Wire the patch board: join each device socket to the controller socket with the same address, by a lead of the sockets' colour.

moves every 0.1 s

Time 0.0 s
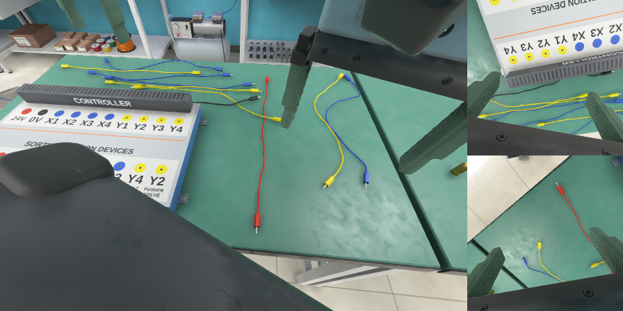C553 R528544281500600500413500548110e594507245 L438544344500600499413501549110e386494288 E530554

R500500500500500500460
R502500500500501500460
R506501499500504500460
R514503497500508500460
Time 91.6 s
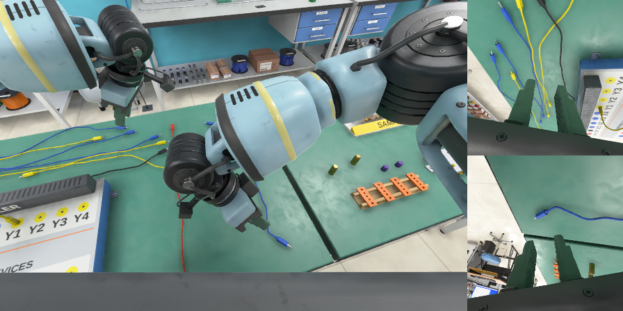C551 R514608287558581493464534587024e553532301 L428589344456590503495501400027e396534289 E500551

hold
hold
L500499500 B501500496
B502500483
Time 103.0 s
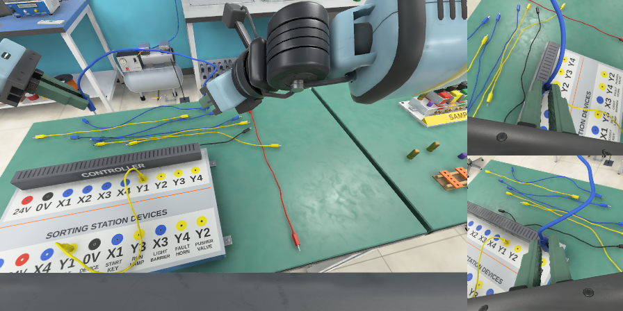C551 R484565333441565547563501578011e596522294 L425566330563574523536499407010e362544252 E500551

L501500500 B474536534
B475534533
B477532532
B478531530
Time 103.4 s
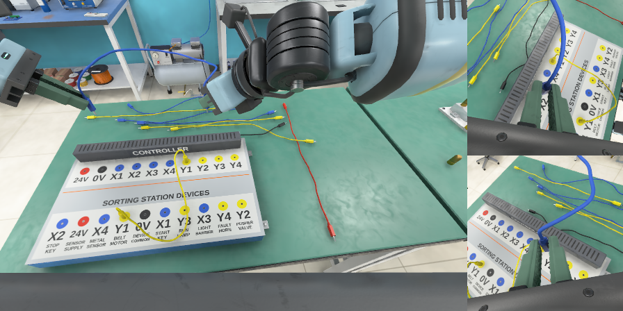C551 R484565333441565547563501578011e596522294 L425566330563574523536499407010e362544252 E500551

B479529528
B481526525
B483523522
B486520520
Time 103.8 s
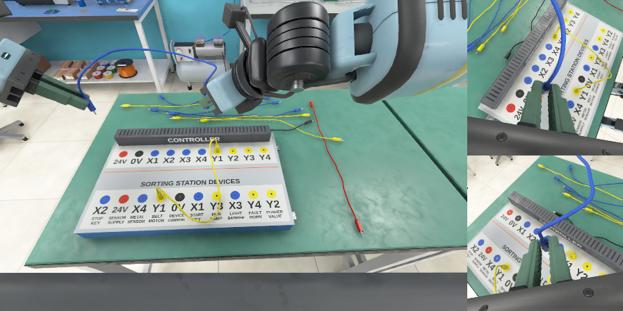C551 R484565333441565547563501578011e595522294 L425566330563574523536499407010e361544251 E500551

B488518517
B490515514
B492511510
B495507507
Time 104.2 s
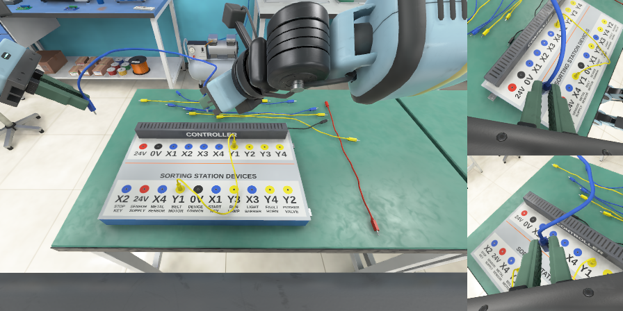C551 R484565333441565547563501578011e594522294 L425566330563574523535499406010e361544250 E500551

B497504504
hold
hold
hold
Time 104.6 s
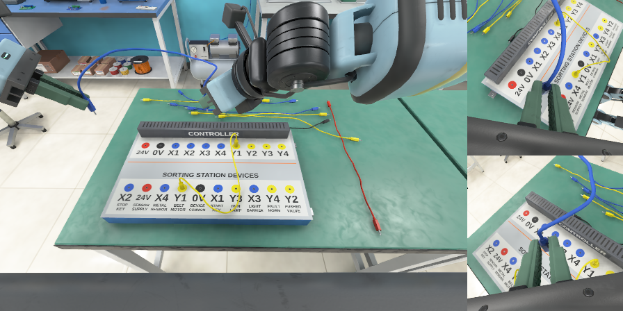C551 R484565333441565547563501578011e593522294 L425566330563574523536499407010e360544249 E500551

hold
hold
R501501504 L505501497
R502502510 L511502493
R504504519 L521503487
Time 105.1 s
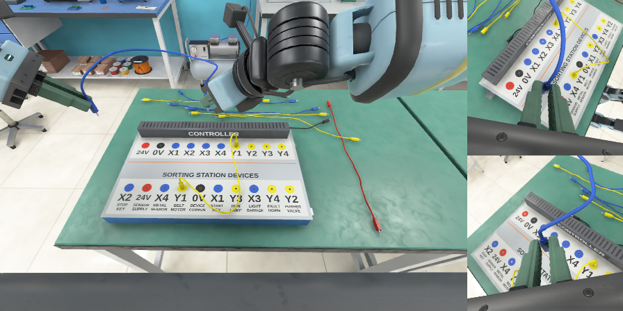C551 R485566335441565547563501578011e593523294 L427566329563574523535499407010e360544248 E500551

R506506527500501500500 L529504481
R507511532 L535506478501501500500
R508517532e498512504 L537508477
R506526525e497515505 L537514477
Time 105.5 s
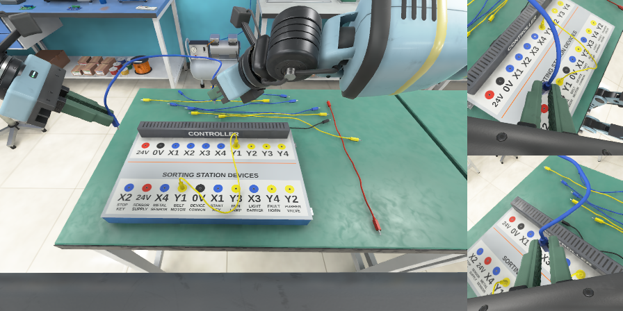C551 R487571347441566547563501577011e592528295 L442569320563574523535500406010e359545248 E500551

R504532516501501501500e498518505 L532521479
R502536508 L522530485
R500535502 L513536492
R500536500 L505541497
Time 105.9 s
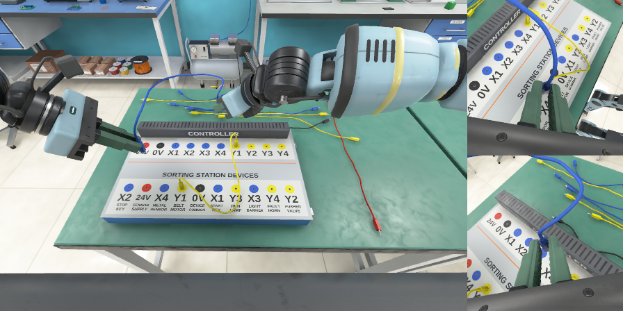C551 R488585352441565548564501577011e592536297 L452581313563574523535500406010e360548249 E500551

R500537500e498521503 L501542499e499509498
R500537499 L500542500501500500500e500507499
R500536499 L499541500e501510500
R500534500 L499540500
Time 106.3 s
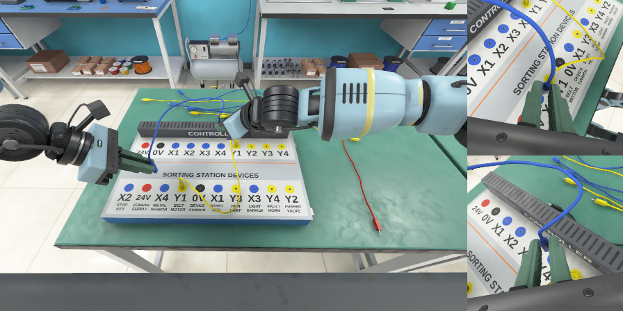C551 R488601352441565548564501577011e591546298 L453600313563574524535500406010e360552249 E500551

R500531500 L500537500
R500522500 L500528500
R500513499 L499517500500500500500
R501507500 L499508500
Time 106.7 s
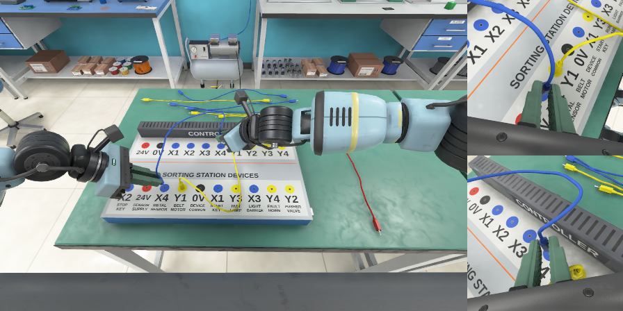C551 R488611352441565548564501577011e590554298 L453612313563574524535500406010e361556250 E500551

hold
hold
hold
hold
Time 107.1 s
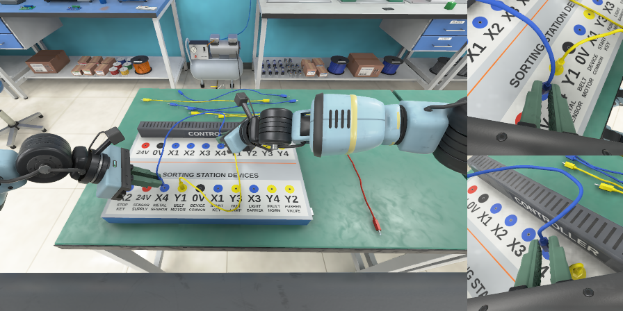C551 R488612352441565548564501577011e590555298 L452613313563574524535500406010e361557250 E500551

R500500500
L501499501
hold
hold
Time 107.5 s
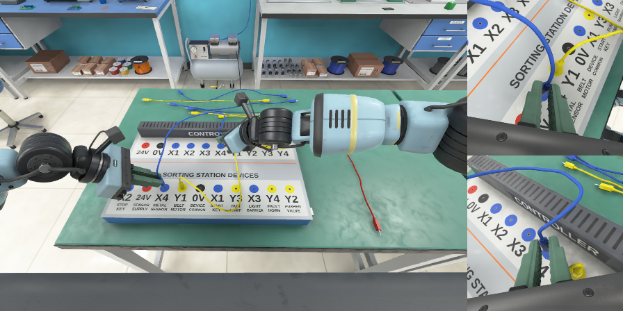C551 R488612352441565548564501577011e590554298 L453613313563574524535500406010e361556250 E500551

hold
R500503501500499499500 L500503500
R500506501 L500506500
R500507501 L500507500
R501506501 L500506500
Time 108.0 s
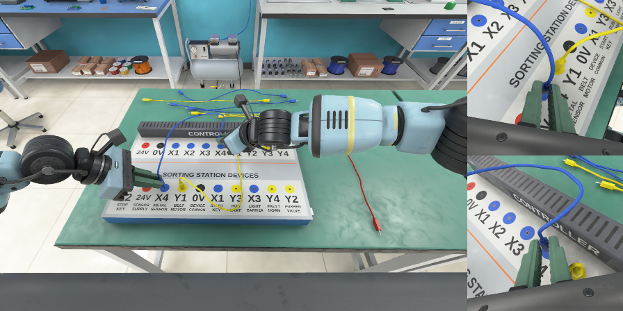C551 R488614352441565548564500577011e589555298 L453614313563574524535500406010e361557250 E500551

R501506500 L500506500
R501507500499500500500 L500507499499500500500
R501510500498500499500 L500510499499500501500
R501515499498500498500e495501502 L500513499498500502500
